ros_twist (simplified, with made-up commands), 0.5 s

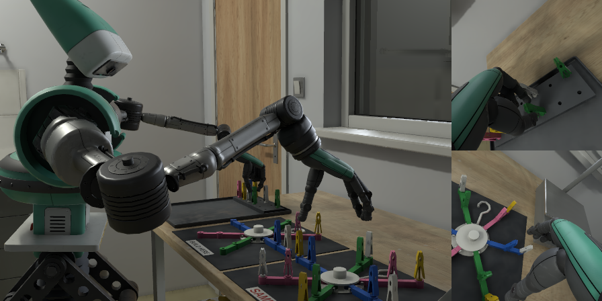R 524 -285 187, 0 0 -100, 100 0 0, 96, tips 15 -12 123, 21 106 124, 4 106 125, -13 107 122, -28 104 102. L 531 540 73, 0 0 -100, -96 -28 0, 7, tips 15 -31 124, 15 -63 125, 6 -43 74, -10 -40 66, -22 -39 60. Base. Camera 187 -1243 441, 14 98 -13, 99 -14 -2

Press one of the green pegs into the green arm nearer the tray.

right_twist: {linear: {x: 0.000, y: 0.000, z: 0.000}, angular: {x: 0.00, y: 0.00, z: 0.00}}
right_gripper: {position: 0.096}
right_thumb: {thumb_x: 0.000, thumb_y: 0.000, thumb_z: 0.000}
right_index: {index_x: 0.000, index_y: 0.000, index_z: 0.000}
right_middle: {middle_x: 0.000, middle_y: 0.000, middle_z: 0.000}
right_ring: {ring_x: 0.000, ring_y: 0.000, ring_z: 0.000}
right_little: {little_x: 0.000, little_y: 0.000, little_z: 0.000}
left_twist: {linear: {x: 0.000, y: 0.000, z: 0.000}, angular: {x: 0.00, y: 0.00, z: 0.00}}
left_gripper: {position: 0.000}
left_thumb: {thumb_x: 0.000, thumb_y: -0.009, thumb_z: 0.000}
left_index: {index_x: 0.001, index_y: 0.010, index_z: 0.000}
left_middle: {middle_x: 0.000, middle_y: 0.000, middle_z: 0.000}
left_ring: {ring_x: 0.000, ring_y: 0.000, ring_z: 0.000}
left_little: {little_x: 0.000, little_y: 0.000, little_z: 0.000}
cmd_vel: {linear: {x: 0.000, y: 0.000}, angular: {z: 0.000}}
